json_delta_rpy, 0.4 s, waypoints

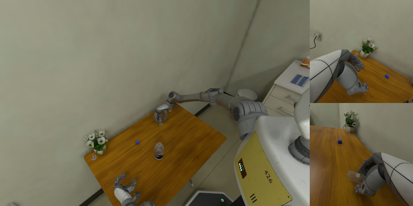R 453 -629 20, -3 37 -93, 100 9 1, 36, tips 14 24 134, 26 76 135, 7 76 135, -11 43 71. L 620 -103 123, -19 -83 -52, -98 22 0, 46, tips 14 -20 134, 25 -81 135, 7 -82 135, -11 -44 71. Camera 456 247 1017, 4 -74 -67, -100 -5 0

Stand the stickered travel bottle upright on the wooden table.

{"right": {"position": {"x": 0.3, "y": -1.0, "z": -1.0}, "rotation": {"roll": 7.9, "pitch": 1.1, "yaw": 0.0}, "thumb": {"thumb_x": 0.1, "thumb_y": -0.4, "thumb_z": 0.0}, "index": {"index_x": 0.0, "index_y": -0.8, "index_z": 0.0}, "middle": {"middle_x": 0.0, "middle_y": 0.1, "middle_z": 0.1}, "ring": {"ring_x": 0.0, "ring_y": -0.1, "ring_z": -0.6}}, "left": {"position": {"x": 0.1, "y": 0.0, "z": -0.2}, "grip": 0.45, "thumb": {"thumb_x": 0.0, "thumb_y": 0.2, "thumb_z": -0.1}, "index": {"index_x": 0.0, "index_y": 0.1, "index_z": 0.0}, "middle": {"middle_x": -0.1, "middle_y": -0.6, "middle_z": 0.5}, "ring": {"ring_x": 0.0, "ring_y": 0.6, "ring_z": -0.4}}}
